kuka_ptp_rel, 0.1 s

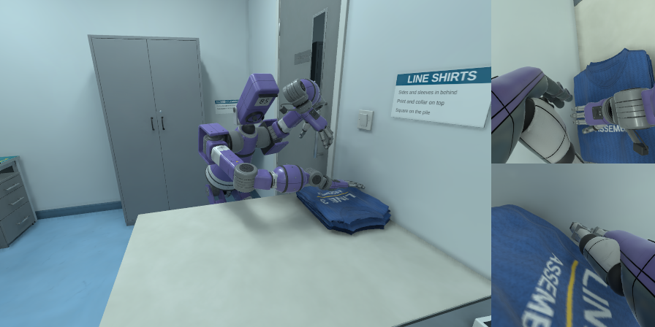R joints 109 7 -89 79 75 -25 1, 543 232 840, 13 39 -91, 28 87 41, 29, tips 55 104 74, 26 143 97, 5 153 102, -17 144 98. L joints 164 14 -99 83 100 -115 65, 485 77 1128, -35 37 -86, -92 -30 24, 96, tips 15 12 123, 21 -106 124, 4 -106 126, -12 -107 121. Torso joints 314. Base. Camera 1126 -679 1334, -80 52 -30, 55 83 -2

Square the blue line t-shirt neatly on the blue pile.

R: PTP_REL {A1 -0.61, A2 0.62, A3 0.32, A4 2.68, A5 -3.57, A6 -1.09, A7 3.45}
R: GRIP(29.7)
